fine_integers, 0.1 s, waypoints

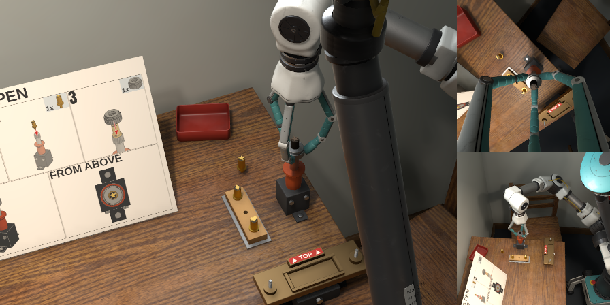R 644 -176 151, 0 1 -100, -100 -9 0, 27, tips 0 -20 199, 18 10 199, -16 11 199. Base. Camera -86 353 1134, 59 -32 -74, -51 -86 -4
64447,-17595,15150,-23203,21117,62,2737,0,-2033,19893,1818,981,19907,-1558,1133,19891,0,0,0

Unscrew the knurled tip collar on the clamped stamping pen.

64386,-17745,15092,-28221,13797,46,1230,0,-518,19447,-59,-507,19096,38,199,19233,-12,-32,3
